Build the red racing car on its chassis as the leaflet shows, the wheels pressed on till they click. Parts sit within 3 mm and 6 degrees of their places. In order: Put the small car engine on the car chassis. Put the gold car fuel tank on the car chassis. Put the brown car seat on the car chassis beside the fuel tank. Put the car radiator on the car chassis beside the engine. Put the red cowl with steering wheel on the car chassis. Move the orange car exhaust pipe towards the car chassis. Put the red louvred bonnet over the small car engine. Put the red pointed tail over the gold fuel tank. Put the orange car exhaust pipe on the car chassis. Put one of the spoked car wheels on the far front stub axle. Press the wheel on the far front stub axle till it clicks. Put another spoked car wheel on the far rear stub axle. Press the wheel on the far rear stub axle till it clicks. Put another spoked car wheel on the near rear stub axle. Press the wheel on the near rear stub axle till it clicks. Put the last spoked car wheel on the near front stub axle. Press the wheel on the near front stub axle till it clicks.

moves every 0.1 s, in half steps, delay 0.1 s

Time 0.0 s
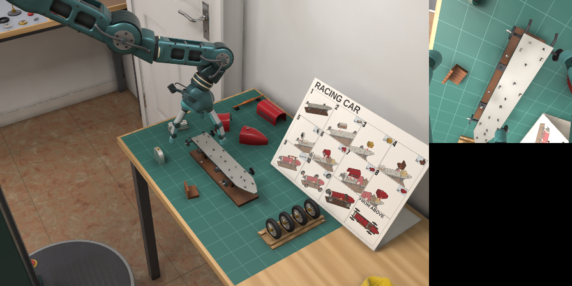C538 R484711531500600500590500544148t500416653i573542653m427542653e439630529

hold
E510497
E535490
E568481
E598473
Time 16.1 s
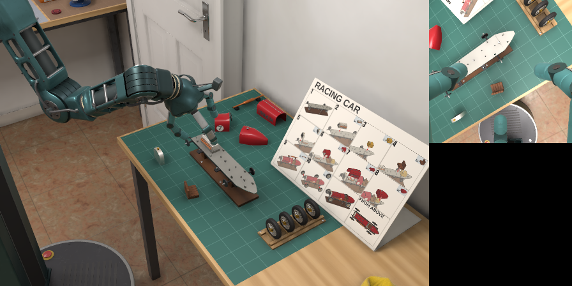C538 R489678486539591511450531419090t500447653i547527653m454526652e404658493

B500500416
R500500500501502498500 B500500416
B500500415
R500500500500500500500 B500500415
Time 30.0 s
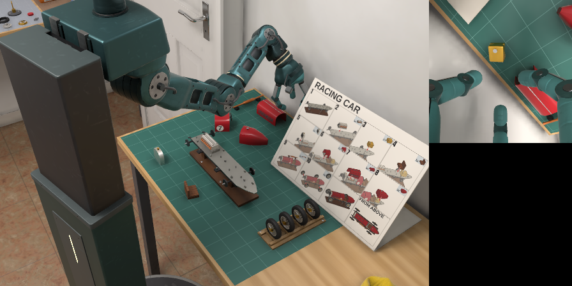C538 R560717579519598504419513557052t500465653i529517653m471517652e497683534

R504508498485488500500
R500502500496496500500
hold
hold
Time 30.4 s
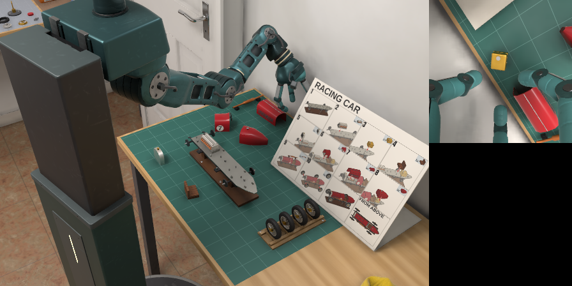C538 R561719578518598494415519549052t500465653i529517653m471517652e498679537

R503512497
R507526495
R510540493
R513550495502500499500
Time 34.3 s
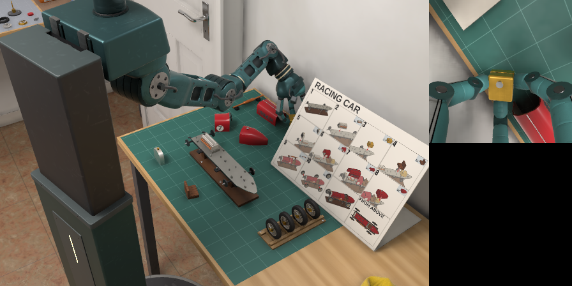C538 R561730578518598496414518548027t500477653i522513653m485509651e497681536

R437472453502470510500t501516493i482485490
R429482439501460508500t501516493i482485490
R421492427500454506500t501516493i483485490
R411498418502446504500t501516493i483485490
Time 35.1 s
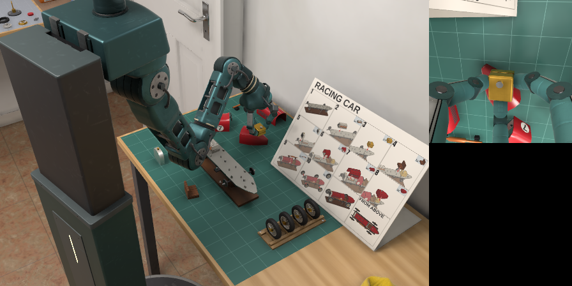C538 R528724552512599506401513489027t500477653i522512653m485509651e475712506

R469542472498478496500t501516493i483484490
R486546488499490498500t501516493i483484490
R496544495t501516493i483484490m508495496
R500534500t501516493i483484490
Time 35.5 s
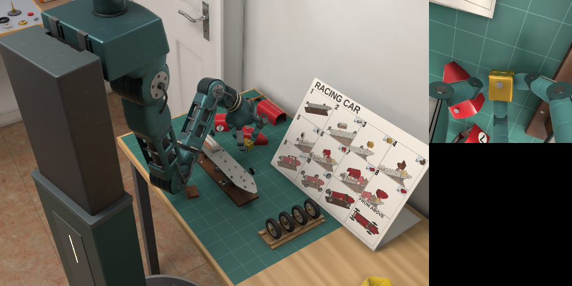C538 R519733545516598507406517470027t500477653i521512653m485509651e464718491

R500524500t501516493i483484490
Rt501516493i483484489
R500502500t501517493i483484489
Rt501517493i483483489m508496496
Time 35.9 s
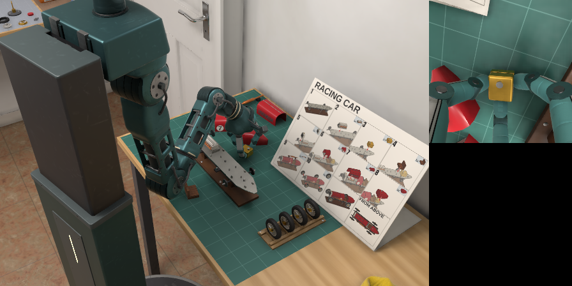C538 R519738545516598508406517470027t500477653i521512653m485509651e463718488

Rt501517493i483483490
R500500500t501517493i483483490
R500504500t501517493i483483490m507496497
R502508499t501517493i483483490
R502508499t501516493i483483490
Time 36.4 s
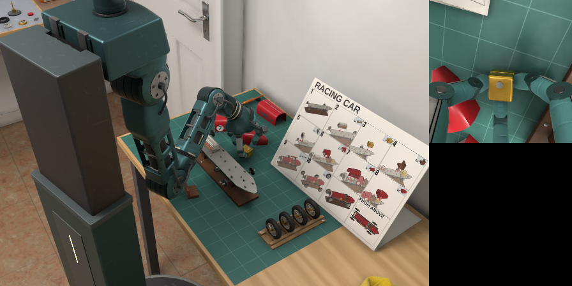C538 R519739545516598508406517470027t500477653i521512653m485509651e462718488

R500508500t501516493i483483490
R500508500t501516493i483483489
R500508500t501517493i483483489
R500508500t501517493i483483489m506497497
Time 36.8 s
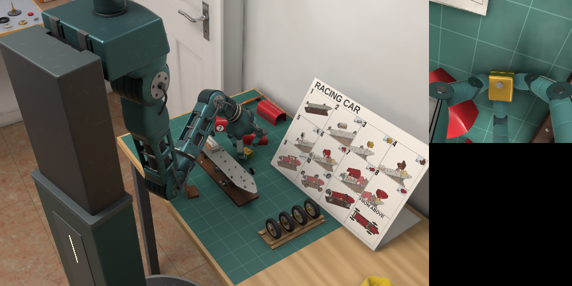C538 R520741545516598508406517470027t500477653i521512653m485509651e462718487

R500506500t501517493i483483489
Rt501516493i483483489
Rt501517493i483483490
Rt501517493i483483490
Rt501517493i483483490
Rt501512495i487489493m504498498
Rt500503499i496496499m501499500
Rt500499500i501500500m499500500
Rt500499500i501501500m499501500
Rt500499500i501501500m498501500
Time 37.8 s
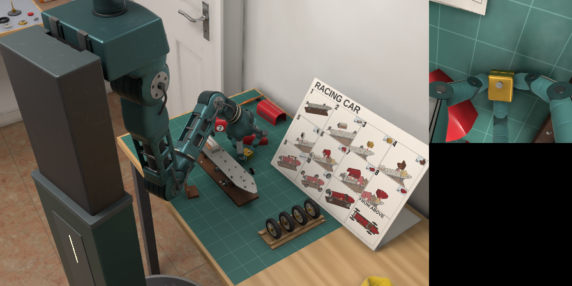C538 R520742545516598508406517470029t500476653i522513653m484509651e462718486

Rt500498500i502501500m497501500
Rt500494499i505503499m493504500
Rt500490499i509505499m490506501
Rt500493499m490506501
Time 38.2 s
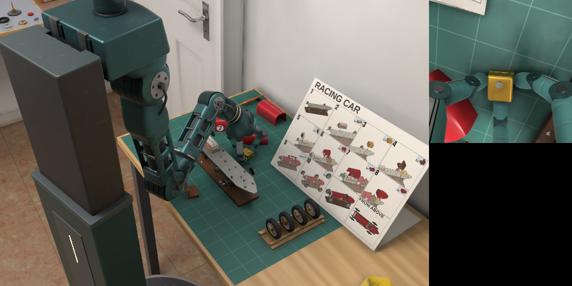C538 R520742545516598508406517470035t500473653i524514653m481511651e462718486

Rt500497500i503502500
R500492500
R500478500t500501500
R500468500i498499500
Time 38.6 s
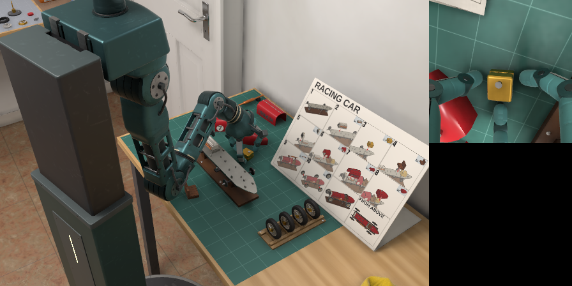C538 R520741545516598507406517470051t500466653i531518652m472516652e462718486

R500466500
R500472500
R500484500
hold
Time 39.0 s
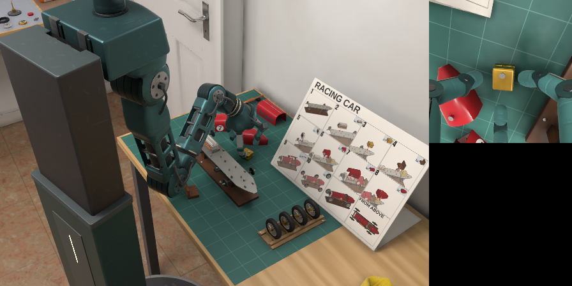C538 R520735545516598508406517470050t500467653i529517652m471516652e464718489

hold
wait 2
R500502500
hold
Re498490496
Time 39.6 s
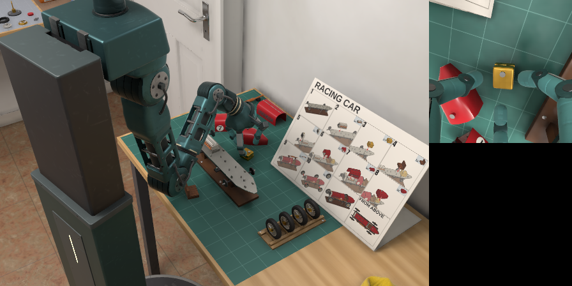C538 R520734545516598508406517470050t500467653i529517652m471516652e464718490

Re495482493
Re493476488
R500502500e493474488
Re493472488
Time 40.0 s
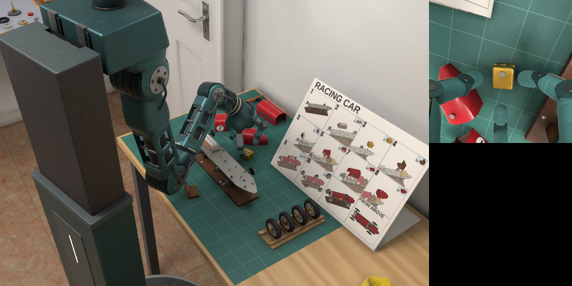C538 R520734545516598507406517470050t500467653i529517652m471516652e463715488

Re492468486
Re490464487
Re490462487
Re492462486
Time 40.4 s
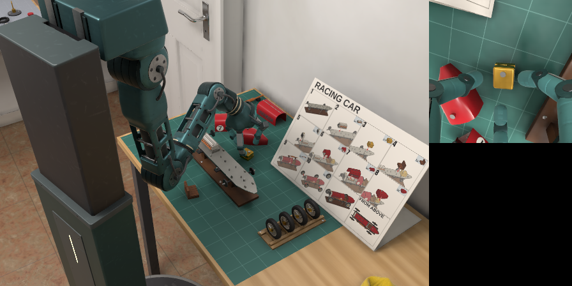C538 R520734545516599507406517470050t500467653i529517652m471516652e461708485

Re493460488
Re493460490
Re493460490
R500502500501500502500e494460492
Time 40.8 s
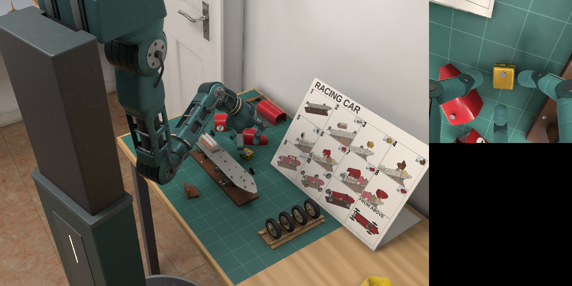C538 R520734545516598507406517470050t500467653i529517652m471516652e459700483

R500500500e495458493
R500500500500500500500e495458493
Re495458493
Re496458495
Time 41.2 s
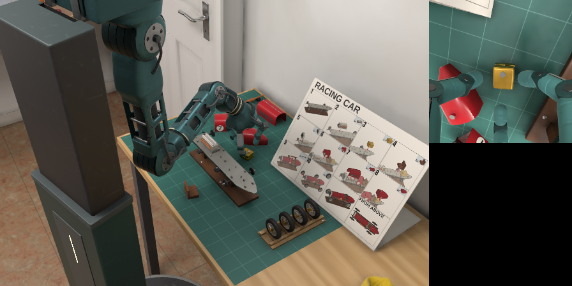C538 R520735545515599507406516470050t500467653i529517652m471516652e458691481

Re496458495
Re498458496
Re499458498
R500498500e500458500
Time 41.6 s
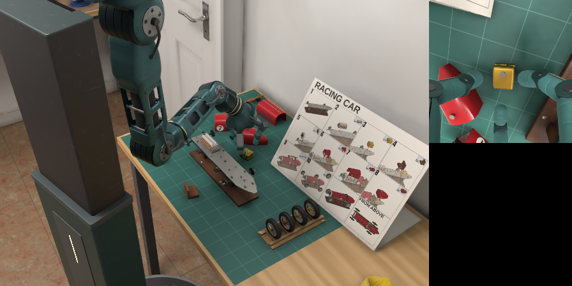C538 R520735545515599507406516470050t500467653i529517652m471516652e458682480

Re500466500
Re500474500
Re500482500
R500498500
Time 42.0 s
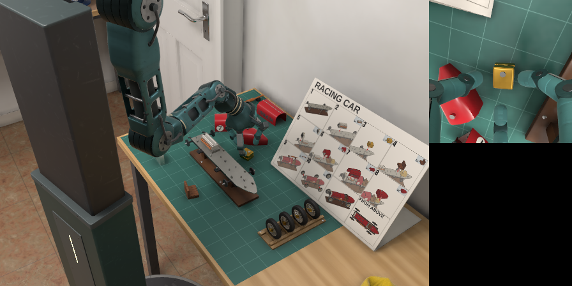C538 R520735545515599507406517470050t500467653i529517652m471516652e458675481

Re500490500
hold
hold
hold
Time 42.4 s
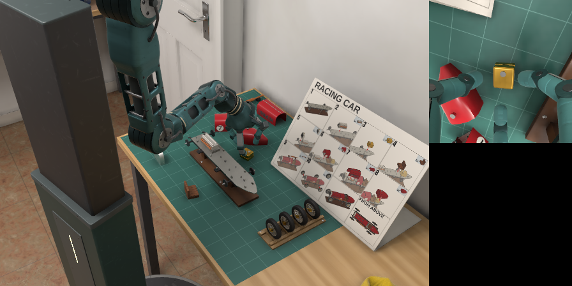C538 R520734545515599507406517470050t500467653i529517652m471516652e458673481

hold
R499486498501502502500
R499472498503506503500t500498500i502501500m498501500
R502462499513514510500
R501460497523526518500
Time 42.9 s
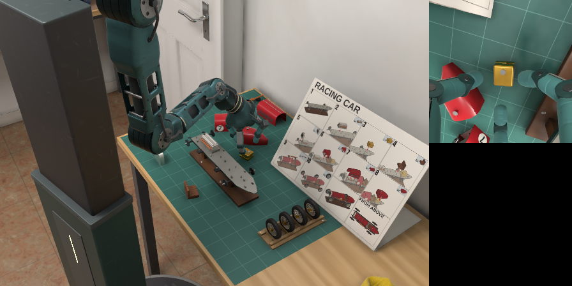C538 R520732545514599508405516472050t500466653i529517652m471517652e458673480

R503468497535542531500
R503478497542552539500
R505484496545558540500
R502486495545562540500
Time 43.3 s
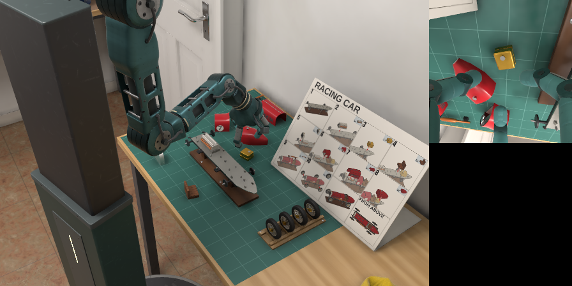C538 R520725545500595530400499501054t500465653i531518652m470518652e457673479

R500486496542566543500
R498486496539566542500
R499488498537568541500
R499490498537570541500
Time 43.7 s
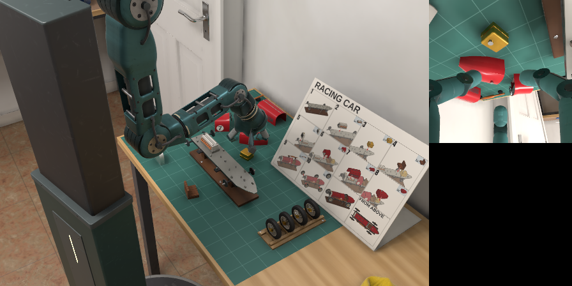C538 R520721545494580560416463540054t500465653i531518652m470518652e455673477

R499490498533570542500
R497490499531570543500
R498490501527572543500
R496490502525574544500
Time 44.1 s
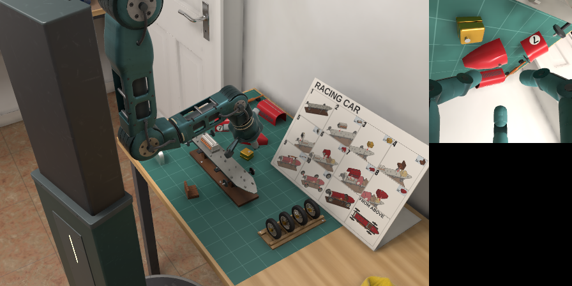C538 R520719545509562578460430560054t500465653i531518652m470518652e452673475

R496488502521574545500
R498490501519574546500
R499490503515574546500
R499492503513574547500
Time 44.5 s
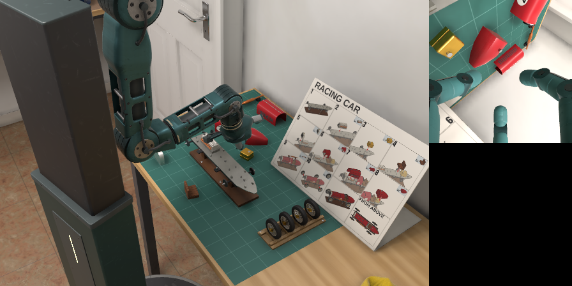C538 R520716545533556576518417553054t500465653i531518652m470518652e449672473

R501494502509574548500
R501502502506574550500
R502508504502572551500
R502516504500572552500
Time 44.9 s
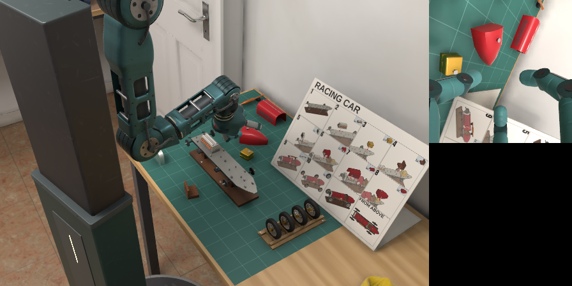C538 R520716545549566557567430523054t500465653i531518652m470518652e452673475

R502520506497572554500
R502522504493570555500
R503524503488568555500
R505524502485568556500
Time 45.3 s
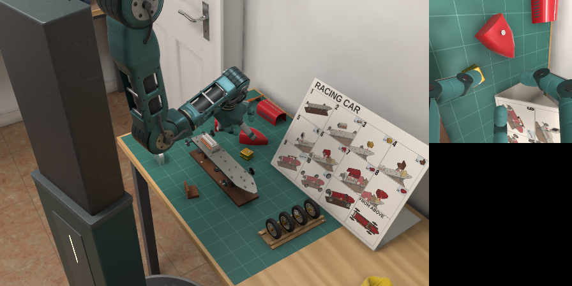C538 R520720545542585530590462481054t500465653i531518652m470518652e461673482

R505524502484564555500
R505522502483556553500
R505516502486544543500
R504510500490530528500
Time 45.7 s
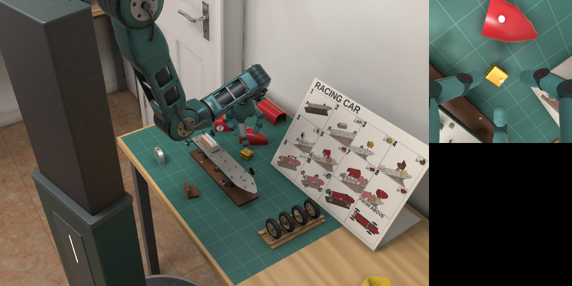C538 R520726545513599506582492443054t500465653i531518652m470518652e474670492

R502506499495514513500
R497502499500504504500
hold
hold
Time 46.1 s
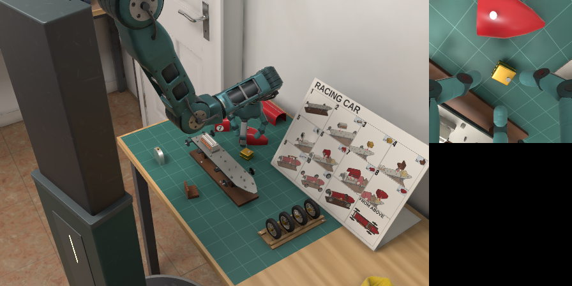C538 R520727545500600500573500432054t500465653i531518652m470518652e480668495

R502510499
R500522500
R500534500499500498500
R501542502
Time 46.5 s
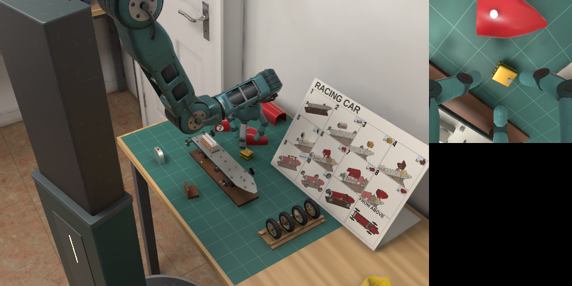C538 R520730545500600500574500432054t500465653i531518652m470518652e479668495

R499546503
R498542501
R499532498
R502520499
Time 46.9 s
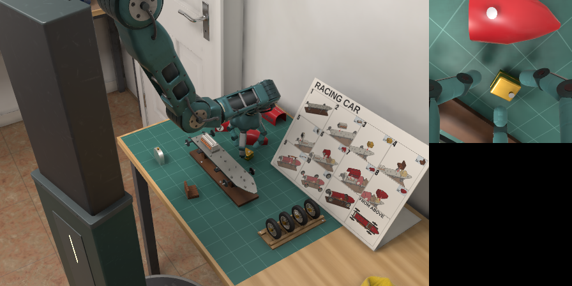C538 R520739545500600500574500432054t500465653i531518652m470518652e480667495

hold
R500502500
hold
hold
Rt500506500i495497500m505497500
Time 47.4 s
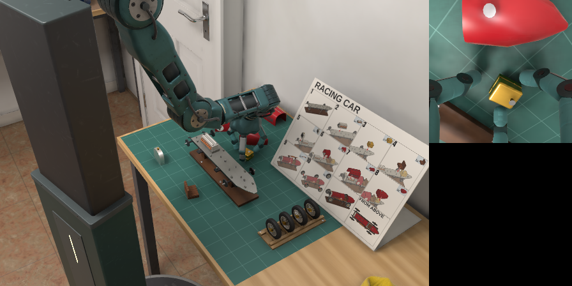C538 R520741545501600500574500432054t500465653i531518652m470518652e481667496

Rt500512500i491495500m509495500
Rt500512500i490494500m510494500
Rt500513500i490494500m510494500
Rt500512500i490494500m510494500
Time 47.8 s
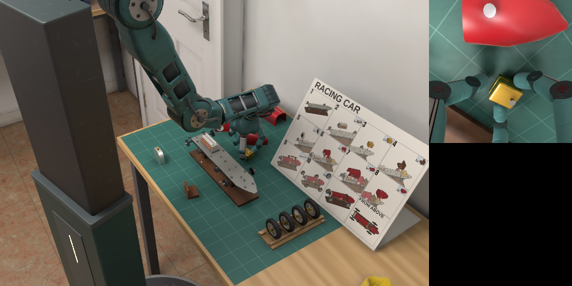C538 R520741545501600500574500432034t500476653i523513652m477513653e481667496

Rt500508499i499499499m501499499
Rt500500498i495497497m506497497
Rt500504496i488493493m512493493
Rt500508494i482490490m518490490
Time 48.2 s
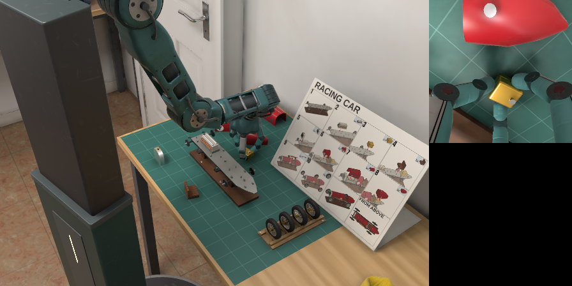C538 R520741545501600500574500432028t500483652i521512653m479512653e481667496

Ri483490491m517490491
R500494500
R500482500t500506497
R500474500
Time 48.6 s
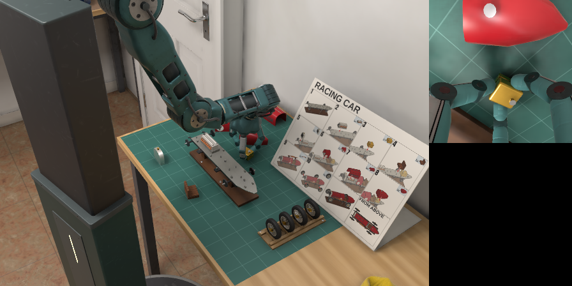C538 R520741545501600500574500432026t500484650i521512652m480512652e481667496

R500474500
R500480500
R500488500
hold
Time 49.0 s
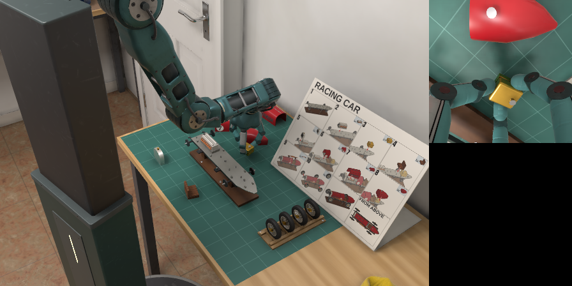C538 R520736545501600500574500432026t500484650i521512652m480512652e480668495

hold
hold
R500482500
R500462500
R500436500
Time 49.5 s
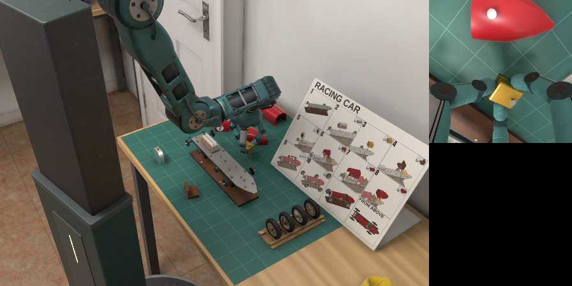C538 R520734545501600500574500432026t500484650i521512652m480512652e480668495

R500418500
R500422500
R500442500
R500468500
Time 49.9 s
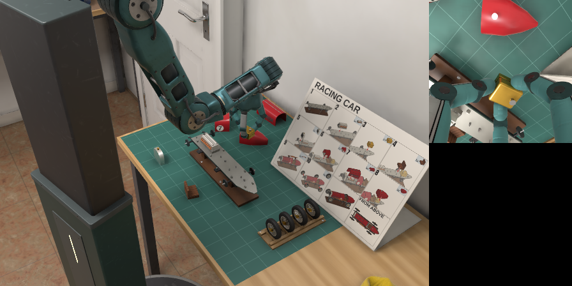C538 R520718545501600500573500432026t500484650i521512652m480512652e479668495

Rt500505498i483491492m517492492
Ri483491492m517492492
Ri483491492m517492492
Ri483491492m517492492 B500500499
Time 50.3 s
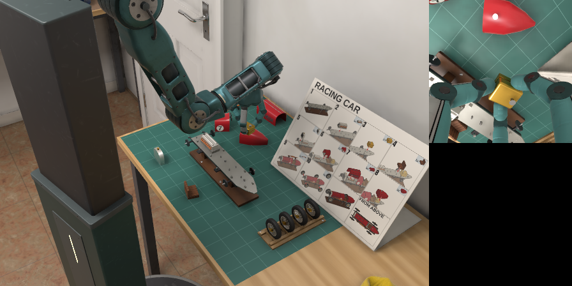C538 R520716545501600500573500432026t500484650i521512652m480512652e480668495

Ri483492492m517492492 B500500489
Ri483492492m517492492 B500500472
Ri483492492m517492492 B500500454
R503498497i483492492m517492492 B500500443
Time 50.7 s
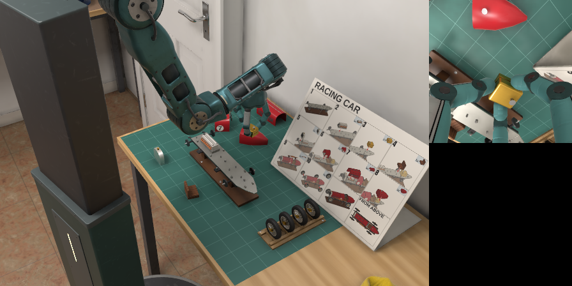C538 R524716541501600500570499428026t500484650i521512652m480512652e481668494

Ri483492492m517492492 B500500440
Ri483492492m518492492 B500500445
Ri483492492m518492492 B500500458
Ri482492492m518492492 B500500478
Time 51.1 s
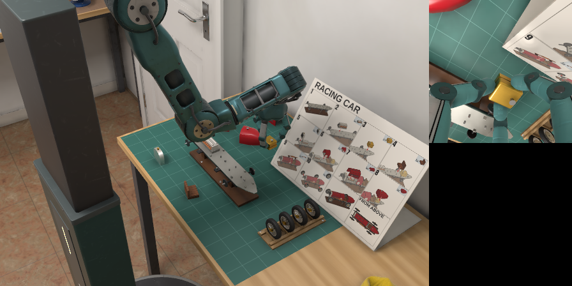C538 R536716526500600500557500418026t500484650i521512652m480512652e485668487

R498500504i482492492m518492492 B496500494
Ri482492492m518492492 B485500501
Ri482492492m518492492 B470500500
Ri482492492m518492492 B456500499
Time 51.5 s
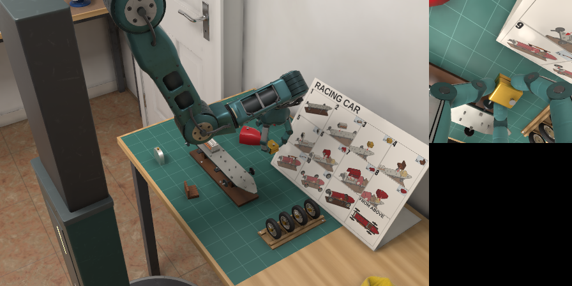C538 R535717523500600500555500416026t500484650i521512652m480512652e484668484

Ri482492491m518492491 B446500497
Ri482492491m518492491 B441500497
Ri482492491m518492491 B441500496
R501500502i482492491m518492491 B445500497
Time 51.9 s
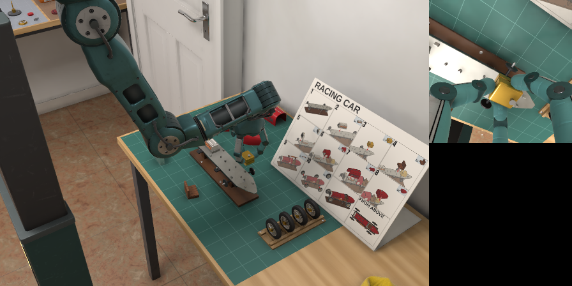C538 R515716508501600500554500416026t500484650i521512652m480512652e467668472

Ri482492491m518492491 B453500497
Ri482492491m518492491 B466500498
Rt500505498i482492491m518492491 B481500498
Ri482492491m518492491
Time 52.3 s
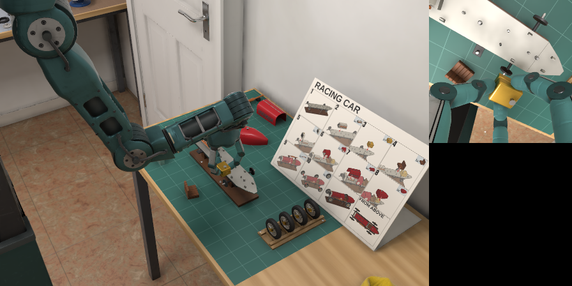C538 R500716498501600500554500416026t500484650i521512652m480512652e450668461

Ri482492492m518492491
Ri482492492m518492491
Ri482492492m518492491
Ri482492491m518492491
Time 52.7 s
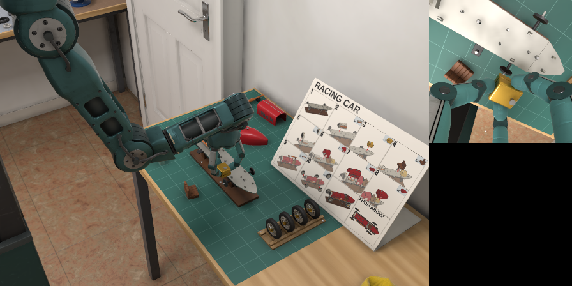C538 R501716498500600500554500416026t500484651i521512652m480512652e448668460

Ri482492491m518493491
Ri482492491m518493491
Ri482492491m518493491
Ri482492491m518493491
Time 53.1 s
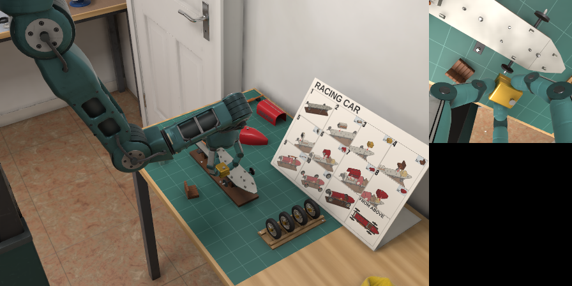C538 R500716498501600500554500416026t500484651i521512652m480512652e448668460

Ri482492491m518493491
Ri482492491m518493491
R499498498498490491500i482492491m518493491
R503498500498480481500i482492491m518493491
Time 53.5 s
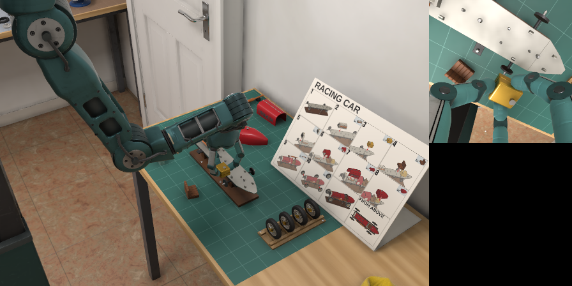C538 R500716498501600500554499416026t500484651i521512652m480512652e448668460

R504498502498464468500i482492491m518493491
R507498499497450457500i482492491m518493491
R507500499493440452500i482492491m518493491
R507500499492436451500i482492491m518493491
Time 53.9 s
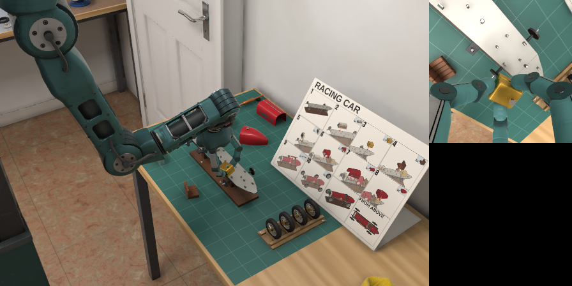C538 R502716498526596502574481436026t500484651i520512652m480512652e442670459

R510500500490430455500i482492491m518493491
R512500499485428458500i482492491m518493491
R512500499482424463500i482492491m518493491
R512498499480424467500t500504498i482492491m518493491
